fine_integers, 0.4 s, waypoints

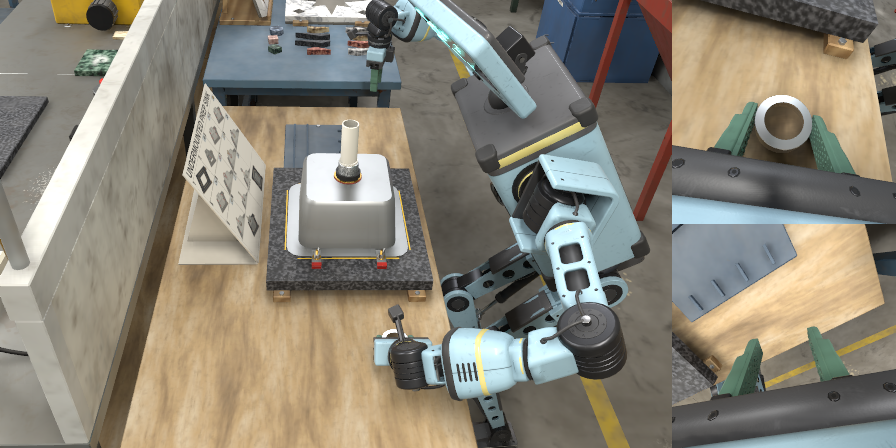R 369 -482 188, 0 -1 -100, -28 -96 0, 50. L 387 363 19, 0 -79 -61, -100 0 -1, 57. Base. Camera 580 1259 1076, -5 -77 -63, -100 4 3
36929,-48218,18847,31043,-4459,80,5019,38670,36252,1936,16697,-16802,8300,5659,0,0,0

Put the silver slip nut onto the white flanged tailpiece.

36926,-48215,18849,31042,-4459,80,5019,38839,35572,3947,16714,-16797,8323,4659,-17,14,0
